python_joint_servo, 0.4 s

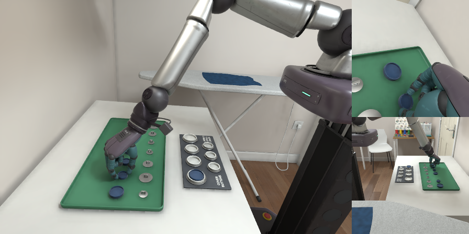R joints 16 78 31 82 29 -3 -83, 624 131 19, 0 0 -100, 79 62 0, 14, tips 15 26 125, 15 64 126, 6 44 70, -10 41 62, -21 39 56. Torso joints 781. Camera 492 576 433, -2 -90 -44, -100 -2 8
arm.servo_j([0.277, 1.366, 0.544, 1.430, 0.499, -0.049, -1.441])
arm.gripper.move(0.014)
arm.move_thumb(0.015, 0.026, 0.125)
arm.move_index(0.015, 0.064, 0.126)
arm.move_middle(0.006, 0.044, 0.070)
arm.move_ring(-0.010, 0.041, 0.062)
arm.move_little(-0.021, 0.039, 0.056)
torso.move(0.781)

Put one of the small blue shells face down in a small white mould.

arm.servo_j([0.273, 1.336, 0.535, 1.445, 0.508, -0.039, -1.431])
arm.gripper.move(0.000)
arm.move_thumb(0.016, 0.035, 0.123)
arm.move_index(0.016, 0.056, 0.123)
arm.move_middle(0.007, 0.044, 0.066)
arm.move_ring(-0.010, 0.041, 0.058)
arm.move_little(-0.021, 0.040, 0.053)
